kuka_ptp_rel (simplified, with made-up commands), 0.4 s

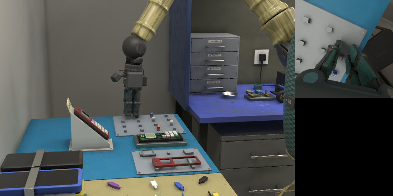R joints 148 23 5 118 -42 -33 20, 653 -308 31, 5 1 -100, 13 -99 0, 21. Torso joints 525. Camera 753 1124 440, -11 -96 -25, -99 11 0

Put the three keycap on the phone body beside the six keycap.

PTP_REL {A1 -0.07, A2 0.16, A3 0.07, A4 -0.04, A5 -0.16, A6 -0.10, A7 -0.41}
GRIP(6.0)
